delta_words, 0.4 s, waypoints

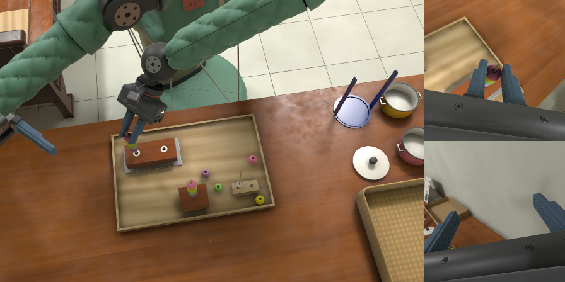R -297 560 191, 83 7 -56, -55 -14 -83, 110. L -219 893 411, -44 69 -57, -79 0 61, 22. Camera 1048, -1 91 40, 100 1 0

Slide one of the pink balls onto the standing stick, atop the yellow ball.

R right 0 tipaway 0 L tipaway 0 open 11
